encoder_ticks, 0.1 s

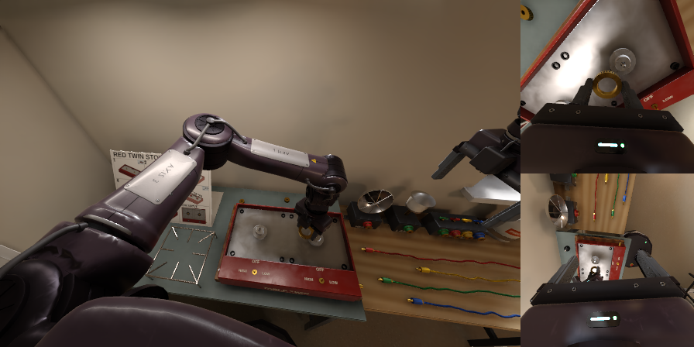R joints 154 32 -146 97 -73 48 -161, 489 -273 416, 0 0 -100, -90 -44 0, 110. L joints 92 6 -109 82 -72 5 135, 474 -13 118, 0 1 -100, -51 -86 0, 53. Torso joints 787. Base. Camera 133 28 701, 66 26 -70, 36 -93 0
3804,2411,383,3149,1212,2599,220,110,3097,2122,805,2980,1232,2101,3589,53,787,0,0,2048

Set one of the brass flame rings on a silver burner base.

3804,2410,384,3149,1212,2600,221,110,3077,2036,804,2866,1234,2116,3567,41,787,0,0,2048
